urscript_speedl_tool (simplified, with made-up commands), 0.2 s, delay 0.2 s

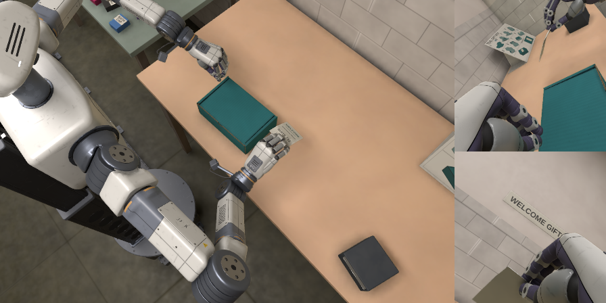R 86 936 420, 65 40 64, 28 -92 29, 0, tips 15 43 124, 20 54 125, 4 53 124, -12 48 120, -28 52 110. L -101 958 671, 28 95 -15, -84 31 44, 0, tips 14 -40 124, 21 -50 126, 4 -50 125, -13 -51 122, -27 -53 109. Camera 1933, -7 92 38, 100 7 0

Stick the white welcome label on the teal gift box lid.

right: speedl(in_tool([0.250, 0.001, -0.010, -0.17, 0.00, 0.02]), a=5)
right: rq_move(255)
right: set_thumb([0.000, 0.000, 0.000])
right: set_index([0.000, 0.000, 0.000])
right: set_middle([0.000, 0.000, 0.000])
right: set_ring([0.000, 0.000, 0.000])
right: set_little([0.000, 0.000, 0.000])
left: speedl(in_tool([0.000, 0.000, 0.000, 0.00, 0.00, 0.00]), a=5)
left: rq_move(255)
left: set_thumb([0.000, 0.000, 0.000])
left: set_index([0.000, 0.000, 0.000])
left: set_middle([0.000, 0.000, 0.000])
left: set_ring([0.000, 0.000, 0.000])
left: set_little([0.000, 0.000, 0.000])
